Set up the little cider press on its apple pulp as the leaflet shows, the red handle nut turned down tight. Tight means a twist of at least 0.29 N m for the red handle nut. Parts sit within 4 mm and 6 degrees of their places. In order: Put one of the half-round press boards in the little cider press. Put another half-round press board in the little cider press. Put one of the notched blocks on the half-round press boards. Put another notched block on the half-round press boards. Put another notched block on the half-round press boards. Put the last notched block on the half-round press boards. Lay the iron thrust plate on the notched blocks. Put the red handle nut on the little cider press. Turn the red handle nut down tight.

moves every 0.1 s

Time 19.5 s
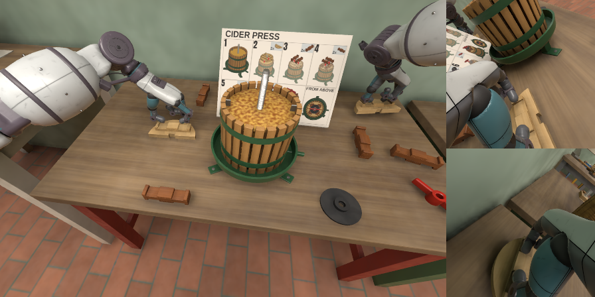C550 R652614403502600500600499502019t525530634i526584635m509555582e627506301 L458612376501600500401501511029t524476634i524407636m508446593e368569293

R499456499
R498445498500499500500t500514495i501487495m500500499
R489441493500493500500i502486494m500500498
R480446486500485500500
R473454480500478500500t501515494i502485493m500500498
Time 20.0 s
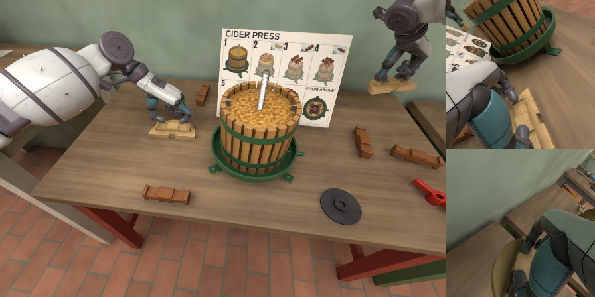C550 R646587399502600501599498516019t524530634i526584636m509555580e632491290 L458613376501600500401501511029t524476634i524407636m508446593e368569293

R470461477500472500500
R466465474500470501500
R462466472500469501500
R459466470499469501500
R457467468499470501500
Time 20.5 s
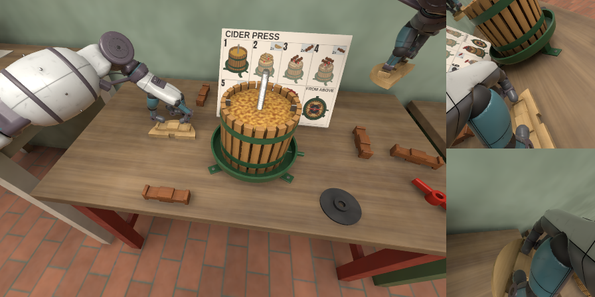C550 R627569386502600501576497565019t524530634i525584636m509555579e645482266 L458612376501600500401501511029t524476634i524407636m508446593e368569294

R455468468500471502500
R454470467500472502500
R453472467499473502500
R453474466499473501500
R452475467499473501500
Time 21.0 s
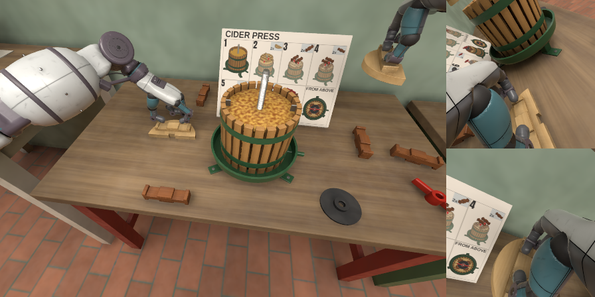C550 R602555369501600502537497593019t524530634i525584636m509555579e655484248 L458612376501600500401501511029t524476634i524407636m508446593e368569294

R451475467499473502500
R450477467499474502500
R450479466499474502500
R449480466498473501500
R449481467498472501500
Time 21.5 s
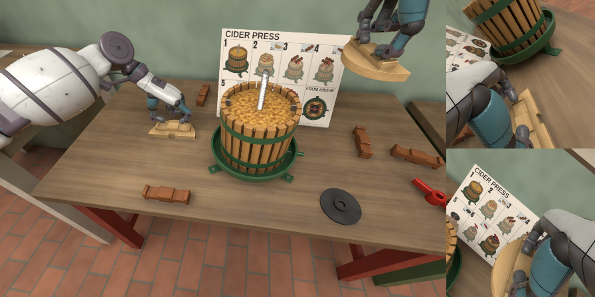C550 R576544352500600501490499599019t524530634i525584636m509555579e658486240 L458612376501600500401501511029t524476634i524407636m508446593e368569294

R447483468499471502500
R447486468499470502500
R447489469498470502500
R448492470498469502500
R450496473498469502500
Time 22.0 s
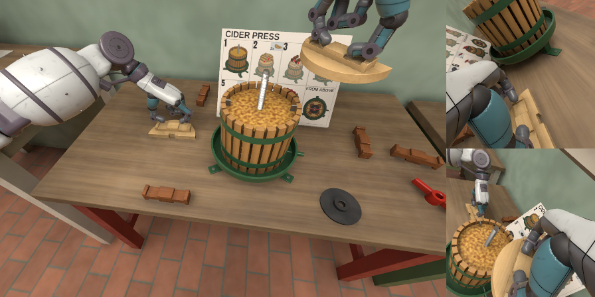C550 R551538338499600500445500584019t524530634i525584636m509555579e655482243 L458612376501600500401501511029t524476634i524407636m508446593e368569294

R453500477498469502500
R456505481498469502500
R460510484498469502500
R464516489498469502500
R468522494498470502500
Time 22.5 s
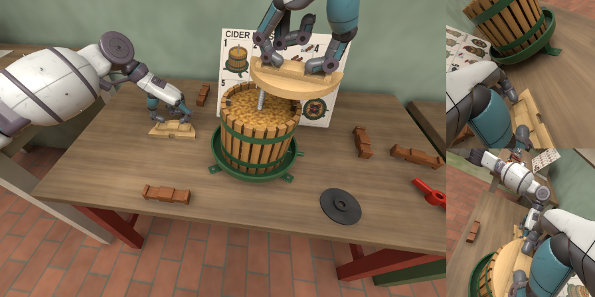C550 R528543328500600498407501537019t524530634i525584636m509555579e648480258 L458612376501600500401501511029t524476634i524407636m508446593e368569294

R473535502498475502500
R478545509499482502500
R486544512499490501500
R494534512
R499519507
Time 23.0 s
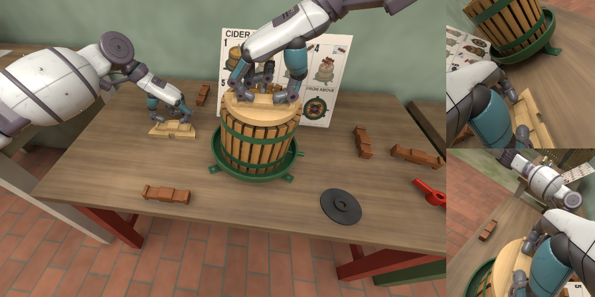C550 R520561332500600496401501515019t524530634i525584636m509555579e642486275 L458612376501600500401501511029t524476634i524407636m508446593e368569293

hold
hold
R500499500
R500500501
R501501503499500500500
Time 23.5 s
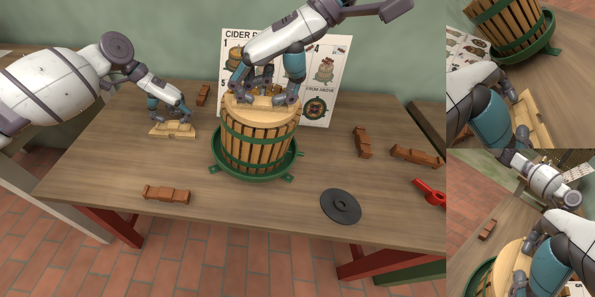C550 R520562332500600496401500515019t524530634i525584636m509555579e642487276 L458612376501600500401501511029t524476634i524407636m508446593e368569294

R501502505498500500500
R501502506497500500500
R501502506
R501502506498501500500
R501501505497501500500
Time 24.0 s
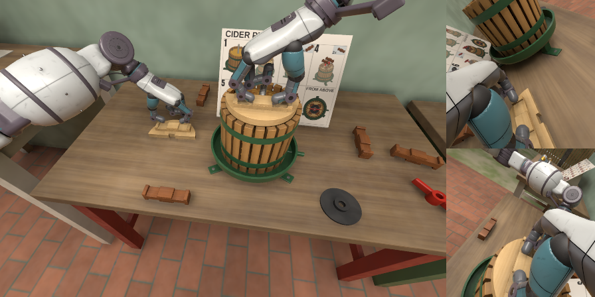C550 R521563335499600492401501516019t524530634i525584636m509555579e641488278 L458612376501600500401501511029t524476634i524407636m508446593e368569294

R502501506497500500500
R501502506
R500503503499500500500
R500504501
R500504500
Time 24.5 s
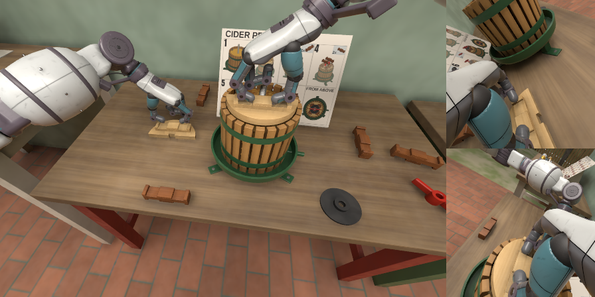C550 R521565337499599489401501516019t524530634i525584636m509555579e640489280 L458612376501600500401501511029t524476634i524407636m508446593e368569294

R500504500
R500505500
R500505500
R500505500
R500504500
